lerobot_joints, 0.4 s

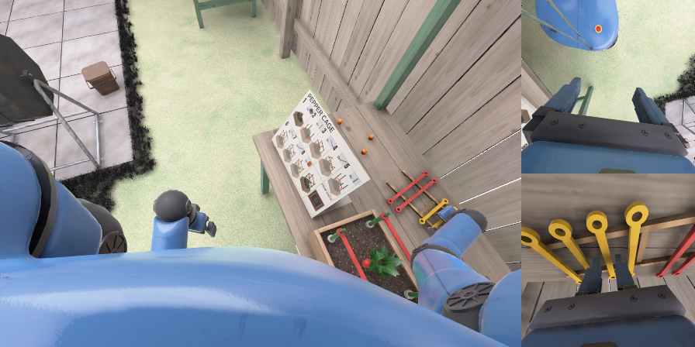R joints 50 26 44 4 -43 -7, 464 -655 714, 33 -32 -89, 70 71 0, 27. L joints 10 -35 143 0 -108 -10, 212 238 885, 0 0 -100, 0 100 0, 94. Torso joints 699. Base. Camera 91 12 1604, 44 9 -90, 19 -98 0
{"right_j1.pos": 49.8, "right_j2.pos": 26.5, "right_j3.pos": 43.8, "right_j4.pos": 3.7, "right_j5.pos": -43.1, "right_j6.pos": -7.3, "right_grip.pos": 28, "left_j1.pos": 9.7, "left_j2.pos": -35.4, "left_j3.pos": 143.4, "left_j4.pos": 0.0, "left_j5.pos": -108.0, "left_j6.pos": -9.6, "left_grip.pos": 100, "t1.pos": 698.8, "forward.pos": 0.0, "left.pos": 0.0, "turn_left.pos": 0.0}

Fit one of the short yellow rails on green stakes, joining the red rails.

{"right_j1.pos": 49.7, "right_j2.pos": 28.4, "right_j3.pos": 38.4, "right_j4.pos": 3.9, "right_j5.pos": -39.8, "right_j6.pos": -7.6, "right_grip.pos": 0, "left_j1.pos": 9.7, "left_j2.pos": -35.4, "left_j3.pos": 143.4, "left_j4.pos": 0.0, "left_j5.pos": -108.0, "left_j6.pos": -9.7, "left_grip.pos": 100, "t1.pos": 698.8, "forward.pos": 0.0, "left.pos": 0.0, "turn_left.pos": 0.0}
